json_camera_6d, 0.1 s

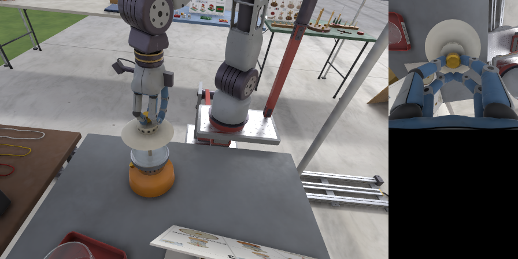R -107 -32 553, -8 75 66, 25 -62 74, 21, tips 18 -18 147, 18 19 147, -18 6 143, -18 -6 143. Base. Camera 623, 8 -75 -66
{"arm": {"position": [-0.107, -0.032, 0.553], "rotation": [-0.964, -0.224, 0.142, 0.253, -0.624, 0.739], "gripper": 0.021, "thumb": [0.018, -0.018, 0.147], "index": [0.018, 0.019, 0.147], "middle": [-0.018, 0.006, 0.143], "ring": [-0.018, -0.006, 0.143]}, "base": [0.000, 0.000, 0.000]}

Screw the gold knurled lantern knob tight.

{"arm": {"position": [-0.107, -0.032, 0.553], "rotation": [-0.967, -0.218, 0.134, 0.244, -0.626, 0.740], "gripper": 0.007, "thumb": [0.018, -0.010, 0.144], "index": [0.017, 0.008, 0.143], "middle": [-0.018, 0.002, 0.141], "ring": [-0.018, -0.002, 0.141]}, "base": [0.000, 0.000, 0.000]}
